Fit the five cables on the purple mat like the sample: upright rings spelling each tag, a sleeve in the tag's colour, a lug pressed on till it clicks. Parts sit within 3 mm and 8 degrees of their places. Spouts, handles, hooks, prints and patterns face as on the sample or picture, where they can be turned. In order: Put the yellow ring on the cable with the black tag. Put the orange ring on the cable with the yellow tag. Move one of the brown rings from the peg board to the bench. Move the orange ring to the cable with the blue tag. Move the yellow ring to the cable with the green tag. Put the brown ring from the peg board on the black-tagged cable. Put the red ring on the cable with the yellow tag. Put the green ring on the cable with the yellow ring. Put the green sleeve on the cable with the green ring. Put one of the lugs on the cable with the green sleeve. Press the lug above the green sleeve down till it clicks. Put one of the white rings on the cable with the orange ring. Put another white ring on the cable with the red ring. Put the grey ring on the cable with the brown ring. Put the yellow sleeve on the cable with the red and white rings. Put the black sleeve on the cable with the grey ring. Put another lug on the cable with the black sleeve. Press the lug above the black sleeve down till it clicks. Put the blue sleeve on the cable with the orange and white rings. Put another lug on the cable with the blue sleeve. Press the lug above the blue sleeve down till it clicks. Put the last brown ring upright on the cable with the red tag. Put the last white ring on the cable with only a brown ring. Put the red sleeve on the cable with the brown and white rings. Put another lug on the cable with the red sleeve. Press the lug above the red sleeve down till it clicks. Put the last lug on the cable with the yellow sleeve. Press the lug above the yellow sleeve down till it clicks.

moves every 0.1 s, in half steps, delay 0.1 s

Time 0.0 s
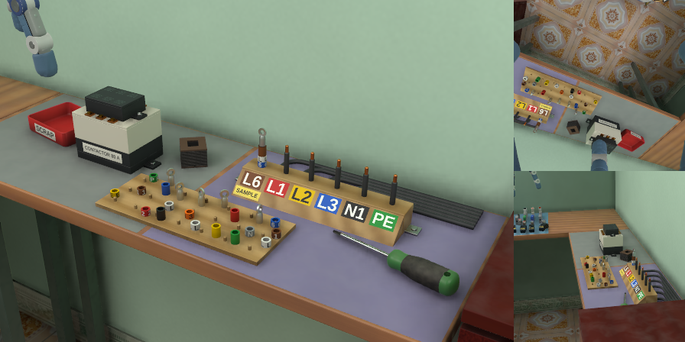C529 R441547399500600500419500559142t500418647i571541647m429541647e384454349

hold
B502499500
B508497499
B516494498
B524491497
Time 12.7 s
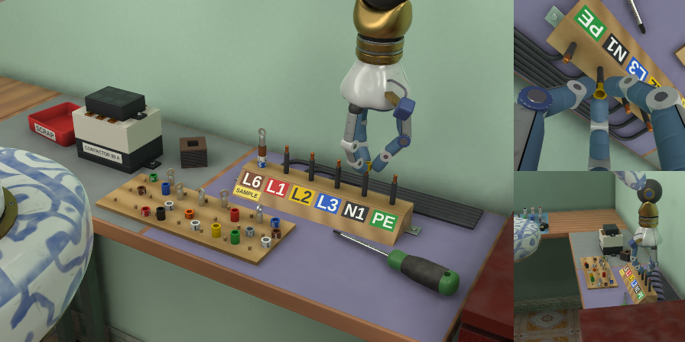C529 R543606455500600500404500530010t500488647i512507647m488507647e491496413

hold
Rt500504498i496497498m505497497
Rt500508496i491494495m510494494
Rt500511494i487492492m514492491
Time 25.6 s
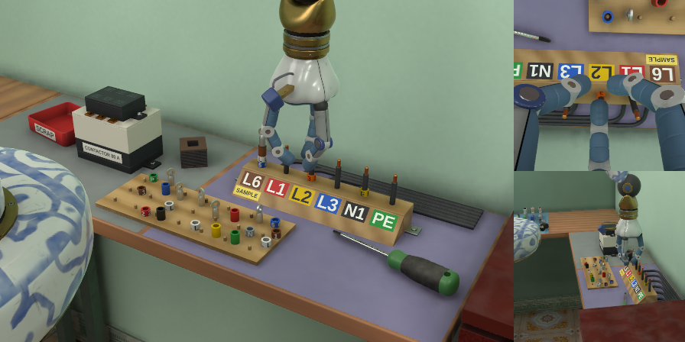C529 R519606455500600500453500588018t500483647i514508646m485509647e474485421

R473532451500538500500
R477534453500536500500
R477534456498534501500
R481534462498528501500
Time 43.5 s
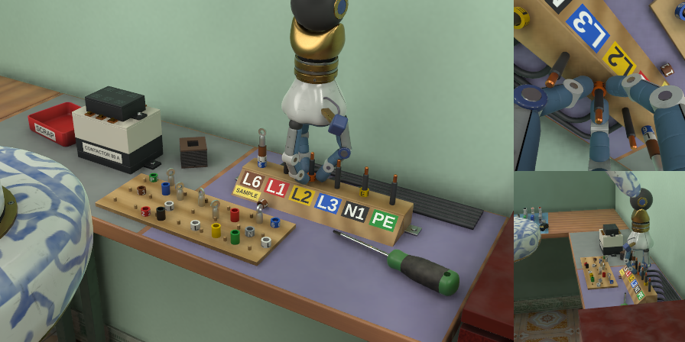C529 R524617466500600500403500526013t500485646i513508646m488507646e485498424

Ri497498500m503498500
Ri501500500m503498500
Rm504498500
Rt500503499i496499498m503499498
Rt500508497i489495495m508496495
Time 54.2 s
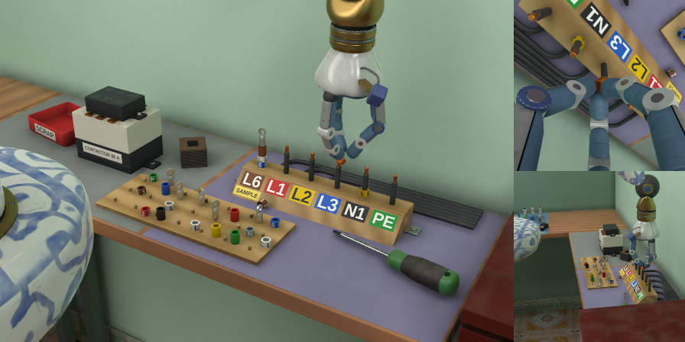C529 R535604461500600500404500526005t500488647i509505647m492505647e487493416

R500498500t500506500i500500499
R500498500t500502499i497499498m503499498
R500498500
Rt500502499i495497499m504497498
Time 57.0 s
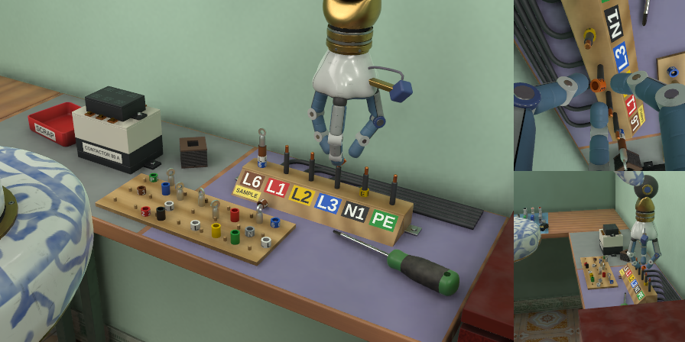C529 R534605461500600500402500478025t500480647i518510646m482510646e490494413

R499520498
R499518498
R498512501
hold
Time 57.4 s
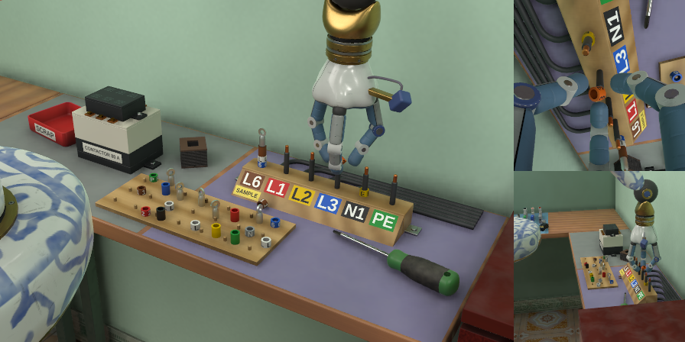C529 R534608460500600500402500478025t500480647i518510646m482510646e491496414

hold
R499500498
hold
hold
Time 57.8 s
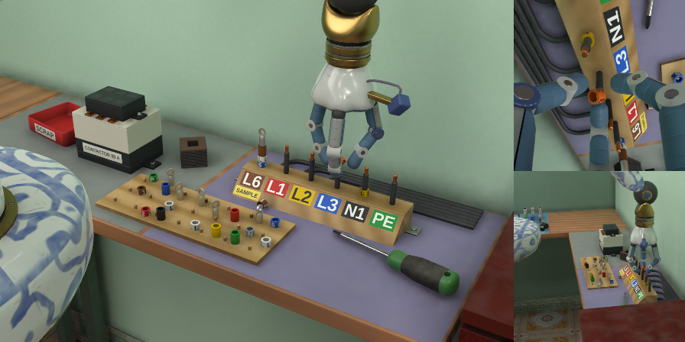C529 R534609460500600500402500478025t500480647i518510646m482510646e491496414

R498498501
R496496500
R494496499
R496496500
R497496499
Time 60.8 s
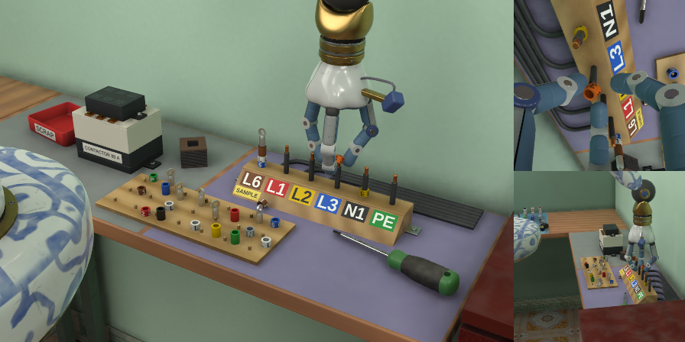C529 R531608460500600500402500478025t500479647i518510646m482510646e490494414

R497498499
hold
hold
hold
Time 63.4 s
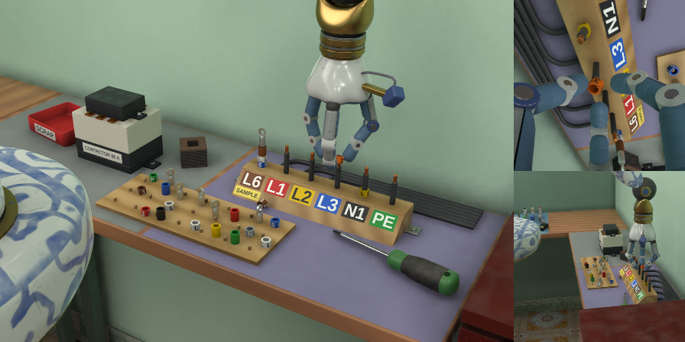C529 R532606461500600500402500478025t500479646i518510646m482510646e489494414

R510498496
R508498497
R506500498
hold
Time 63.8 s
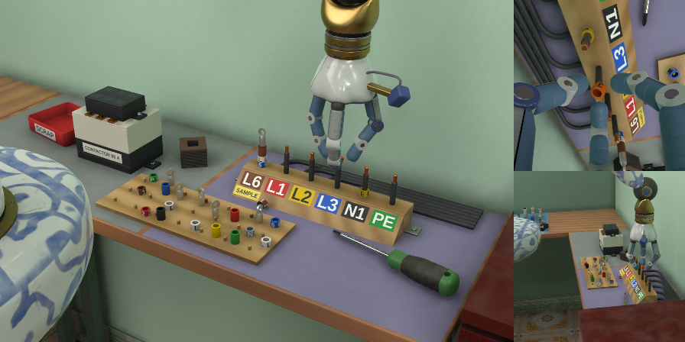C529 R533606461500600500402500478024t500480646i518510646m482510646e490494413

hold
hold
hold
R497502499
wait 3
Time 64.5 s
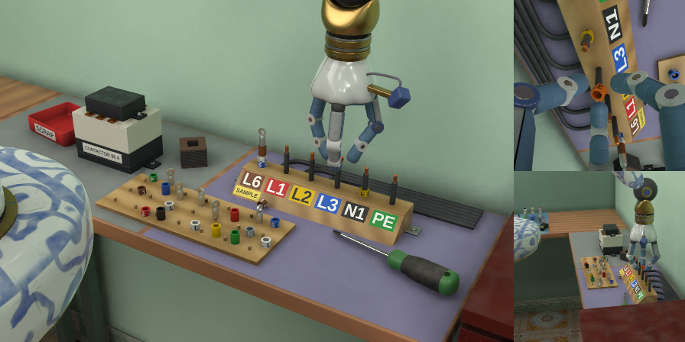C529 R533607460500600500402500478024t500480646i518510646m482510646e490494413

Rt500504500i496498500m504498500
hold
Rt500504500i496497500m504498500
Rt500504500i496497500m504498500
Rt500504500i496497500m504498500
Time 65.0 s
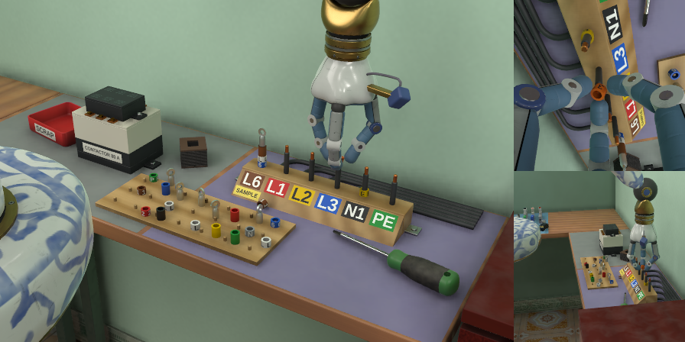C529 R533607460500600500402500478016t500484646i514508647m486508646e490494413

Rt500504500i496498500m504498500
Rt500499500i495498500m504498500
Rt500501499i498499499m501499499
hold
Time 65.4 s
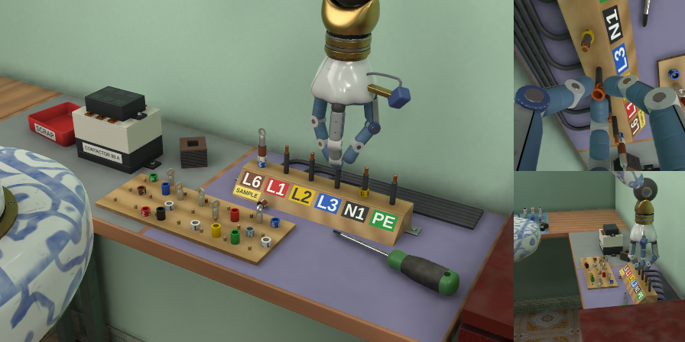C529 R533607460500600500402500478011t500485647i511506648m489507647e490494413

hold
hold
Ri499499499
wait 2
Rt500505498i495497497m505497497
Rt500509496i489494494m511494494
Rt500513493i484491490m516491490
hold
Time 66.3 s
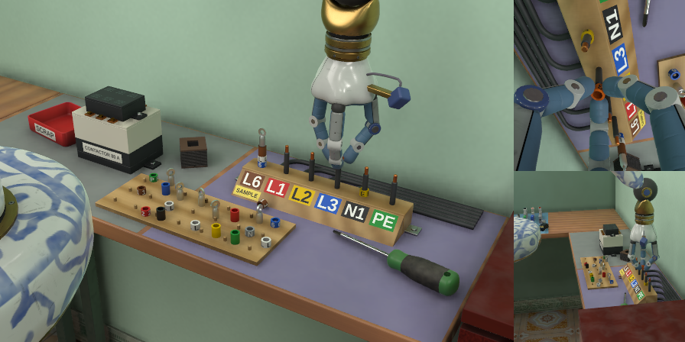C529 R533607460500600500402500478009t500487646i511506646m489506646e490495413

Rt500512494
hold
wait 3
R500496500
hold
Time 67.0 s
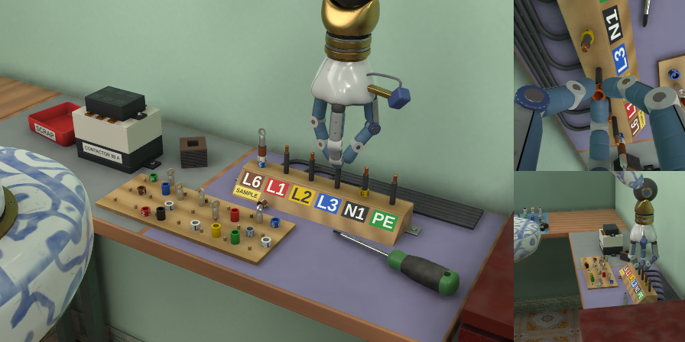C529 R533607460500600500402500478007t500488645i510505646m490506645e490495413

hold
hold
R499500498
R499502498
R500506500
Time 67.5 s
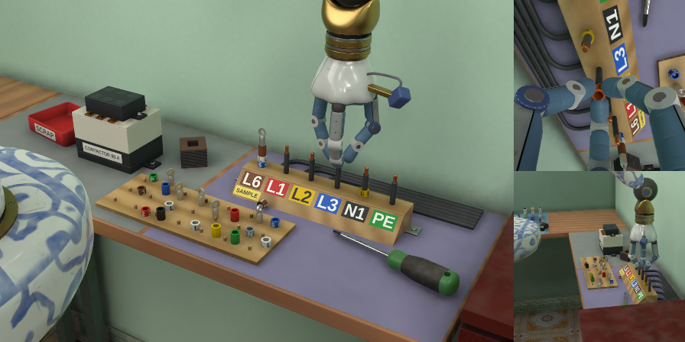C529 R533607460500600500402500478007t500488646i510505646m490506645e490494413

R500508500
R500510500
R499512498
R499514498
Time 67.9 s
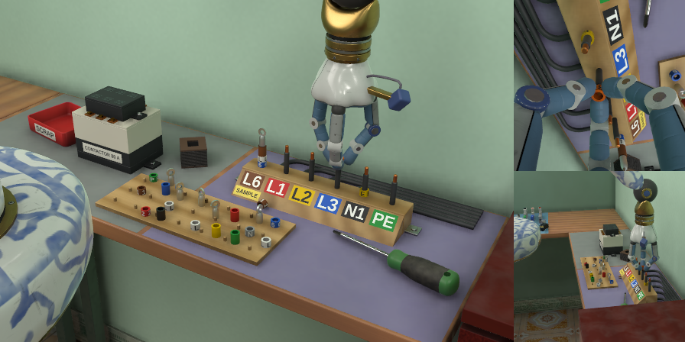C529 R533608460500600500402500478007t500488645i510505646m490506645e491495413

R500512500
R500508500
hold
hold
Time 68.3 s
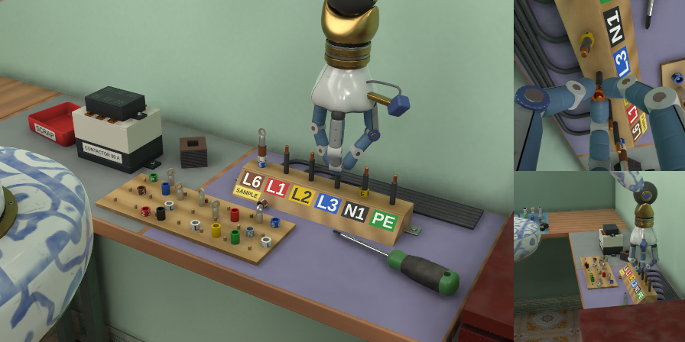C529 R533609460500600500402500478007t500488645i510505646m490506645e491496414

R497502499500514500500
R497502499500528500500
R500502500500536500500
R500500500500536500500
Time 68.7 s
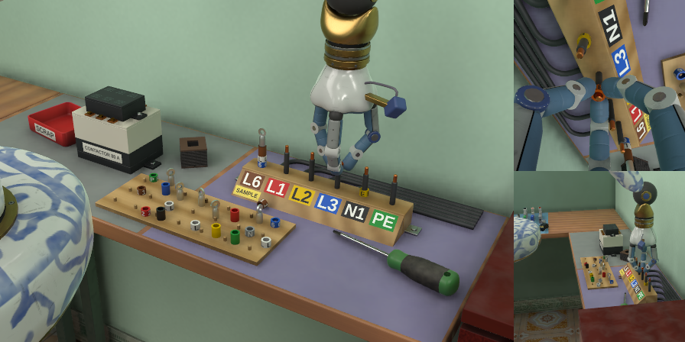C529 R533610460500600500401500488007t500488646i510505646m490506645e490496414

R500500500500536500500
R499500498500536500500m513491492
R499500498500536500500
R500500500500536500500
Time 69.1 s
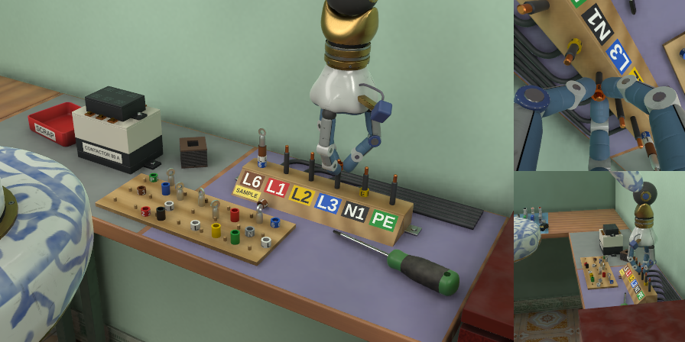C529 R533610460500600500401500514007t500488646i510505646m490506645e489496416

R500500500500536500500
R500498500500536500500
R500498500500536500500
R500498500500536500500
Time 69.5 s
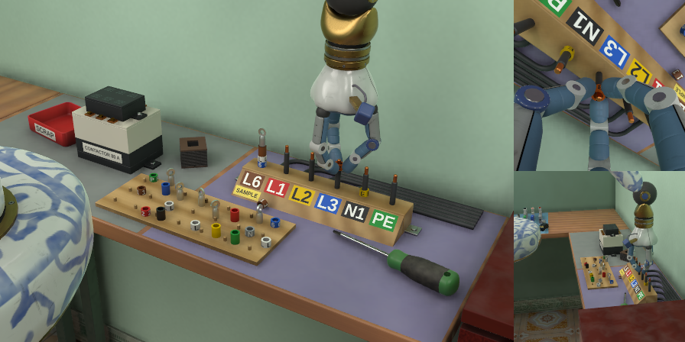C529 R533610460500600500408500539007t500488646i510505646m490506646e488495417

R499498498498536501500e486500516
R500498500498536501500
R500498500499536498500
R500498500499532498500
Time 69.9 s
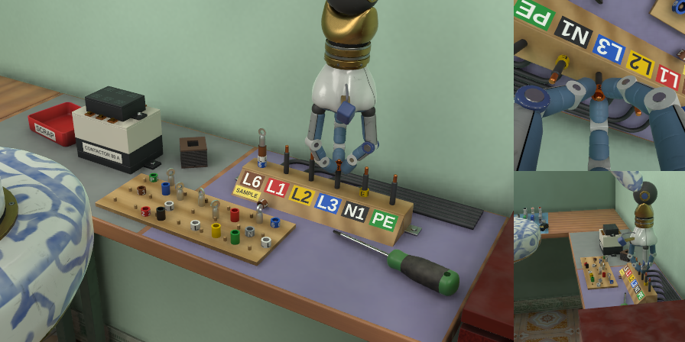C529 R533609460499600500421500562007t500488646i509505646m489506646e486495420

R499498498500520500500m515491491
hold
R500498500500502500500
R500500500
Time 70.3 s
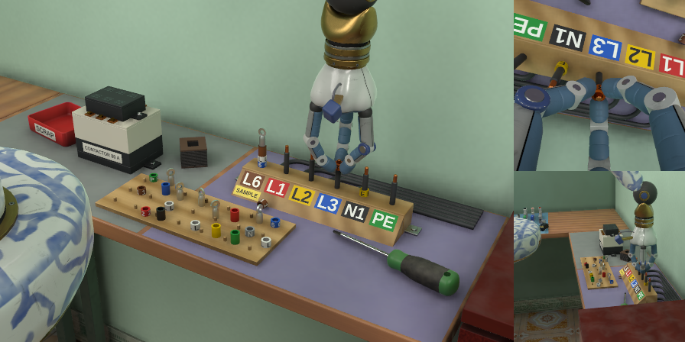C529 R533609460500600500432500573007t500488645i509506646m489506646e485495421

hold
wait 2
Rt500506498i493495496m508495496
Rt500501500i499500500m501500500
Rt500499500i501501500m499500500
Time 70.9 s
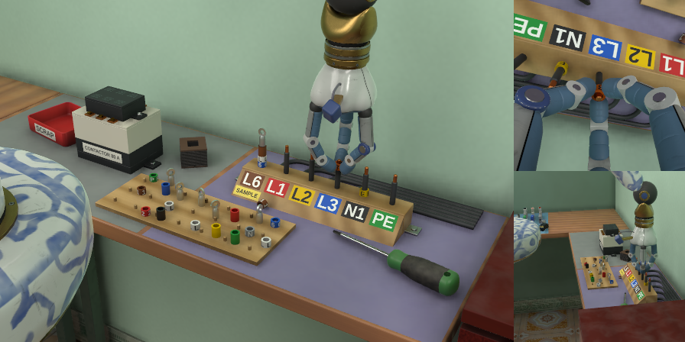C529 R533609460500600500432500573008t500488646i510506646m489506646e484495421

Rt500498500i501501500m499501500
Rt500498499i502501499m498501499
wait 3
R500498500t500499501i502501501m499501501
R500494500
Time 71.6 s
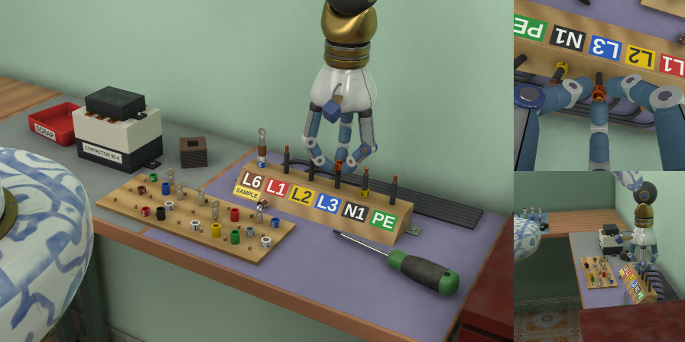C529 R533609460500600500432500573014t500485645i512508645m486508646e484495421

Rt500498501i502501501
hold
hold
Rt500505500i496497500m504497500
Rt500505500
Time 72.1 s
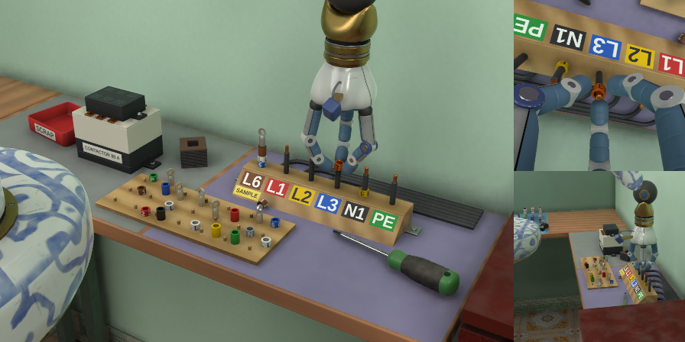C529 R533609460500600500432500573017t500483646i514509646m485508647e484495421

Rm505497500
Rt500499500i496498500m501500500
Rt500501499i499499499m502499498
Rt500506498i494497497m507496496
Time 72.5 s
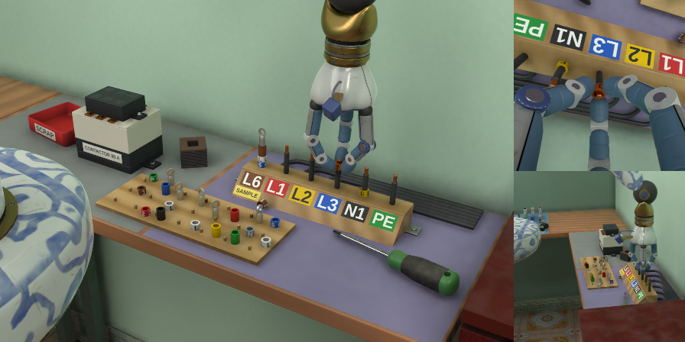C529 R533609460500600500432500573011t500486647i511506647m488507647e484495421

Rt500510495i490494493m512493493
Rt500508497i491495495m511494495
Rm510494495
R500498500t500507497
hold
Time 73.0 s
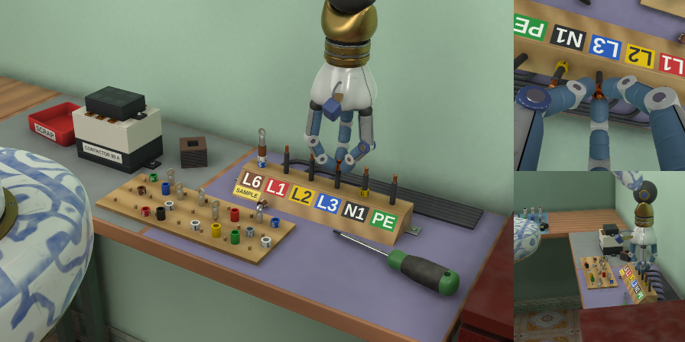C529 R533609460500600500432500573008t500488646i510506646m489506647e484495421

hold
R500502500
R500508500
R499516498500502500500
R499526498500504500500
R500530500t500509495i490494494m511493493
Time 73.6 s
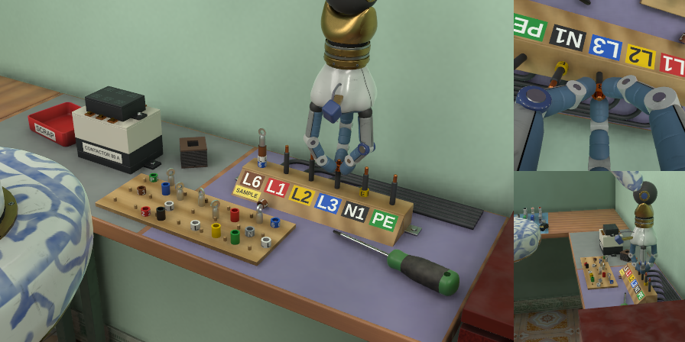C529 R533610460500600500432500574008t500488646i510506646m489506647e485496422

R500530500500502500500t500510495i488493493m513492492
R499526498
R499520498
R500514500
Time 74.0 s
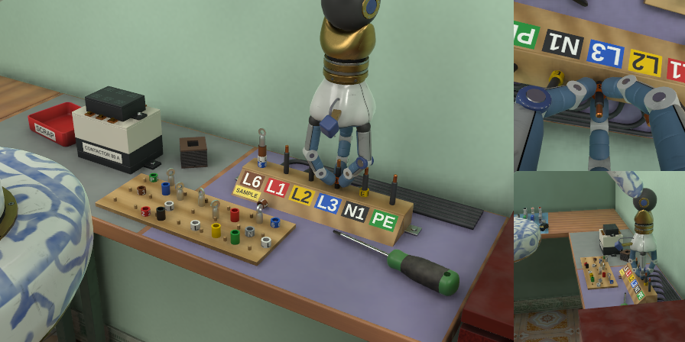C529 R533615460500600500434500575007t500488646i510505646m490506646e486499423

hold
hold
hold
R499500498t500505498i493496497m506496497
R499496498t500501500i499500500m501500500
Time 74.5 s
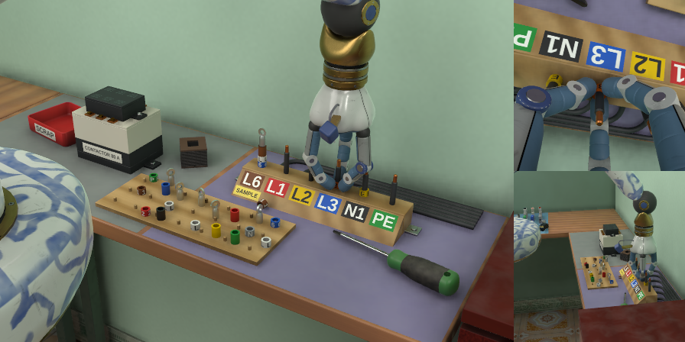C529 R533617461500600500434500575007t500488646i510505646m490506646e486500423

Rt500499500i501500500m499500500
Rt500498500i502501500m499501500
Rt500498499i502501499m499501499
R500498500t500498499i502501499m498501499
Ri502501500
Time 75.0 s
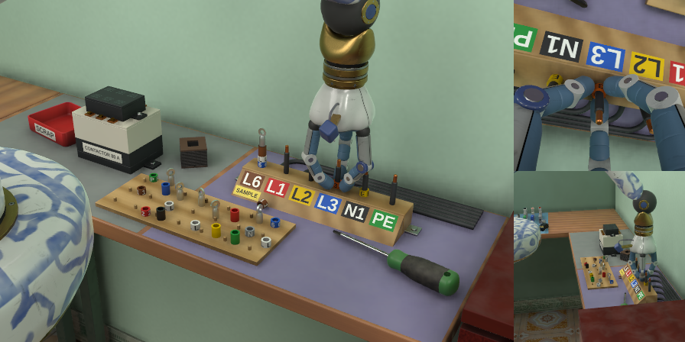C529 R533616460500600500434500575012t500486646i512507646m487508647e486499423

R500496500t500499500
R500478500
R500456500t500499501i501501501
R500440500
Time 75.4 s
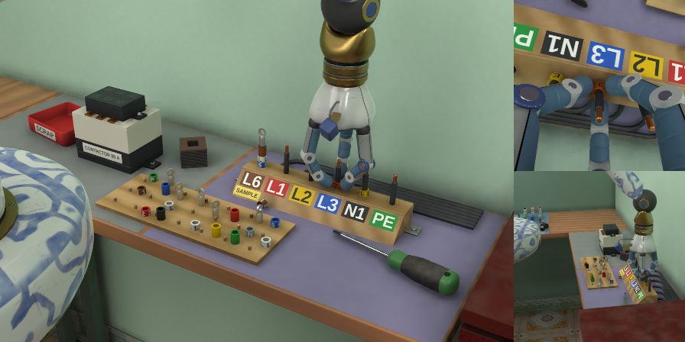C529 R533614460500600500434500575016t500484646i513507646m486508646e486498422

R503438498i501501500
R517454489t500499500m499500501
R532476480
R543496475500502500500
